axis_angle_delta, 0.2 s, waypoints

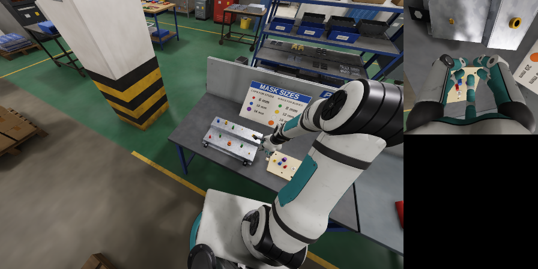R 536 -92 119, 25 -4 -97, 50 -85 16, 27, tips 0 -21 147, 20 -7 146, 13 17 147, -13 18 147, -21 -7 147. Base. Camera 13 204 866, 57 14 -81, 24 -97 0

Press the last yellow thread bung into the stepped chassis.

position: -0.5 -2.8 -0.3; rotation: -0.18 0.52 0.83 9.0; gripper: 2.7; thumb: 0.0 0.0 0.0; index: 0.0 0.0 0.1; middle: 0.0 0.0 0.0; ring: 0.0 0.0 0.0; little: 0.0 0.0 0.0
